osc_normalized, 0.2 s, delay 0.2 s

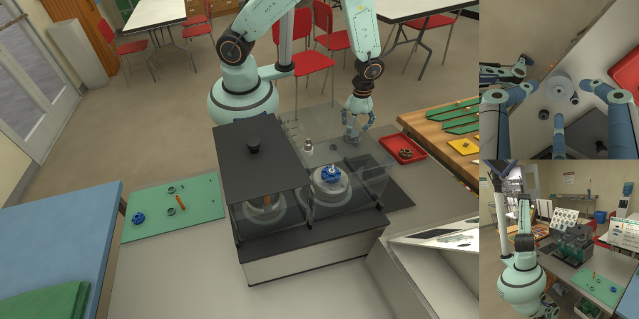R 211 381 782, 0 -1 -100, 98 21 0, 73, tips 0 -44 146, 39 22 147, -39 22 146. Base. Camera 868 -132 1418, -71 5 -70, 21 97 -15

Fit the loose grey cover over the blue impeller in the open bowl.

[-0.001, 0.000, -0.025, 0.000, 0.000, 0.000, -0.03, 0.000, 0.000, 0.000, 0.000, 0.000, 0.000, 0.000, 0.000, 0.000, 0.000, 0.000, 0.000]
